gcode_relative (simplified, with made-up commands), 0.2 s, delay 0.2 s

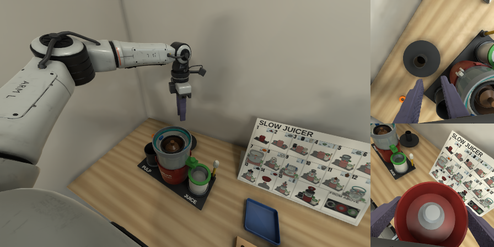R 296 -275 408, 44 37 -82, 64 -77 0, 123. L 570 275 247, 1 0 -100, -72 -69 -1, 36. Base. Camera 147 39 585, 70 35 -62, 45 -89 0

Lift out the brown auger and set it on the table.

T1 G91 G1 X0.0 Y0.0 Z0.0 A0.0 B0.0 C0.0 S113.1
T2 G91 G1 X-40.0 Y-10.5 Z13.0
